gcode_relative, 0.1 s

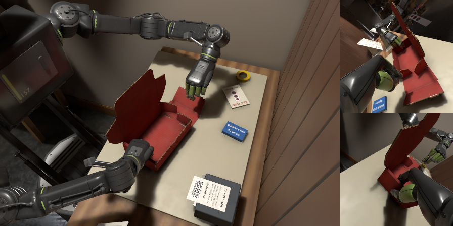R 469 23 52, -7 16 -98, -29 94 17, 2, tips 19 43 123, 22 63 125, 6 58 124, -10 43 56, -22 42 51. L 509 297 119, 1 -24 -97, -4 97 -24, 0, tips 14 -45 120, 25 -50 126, 4 -49 125, -10 -41 60, -22 -40 55. Base. Camera 809 -256 895, -34 47 -81, 84 54 -3

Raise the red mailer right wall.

T1 G91 G1 X0.1 Y-0.8 Z0.3 A0.2 B0.2 C1.5 S0.0
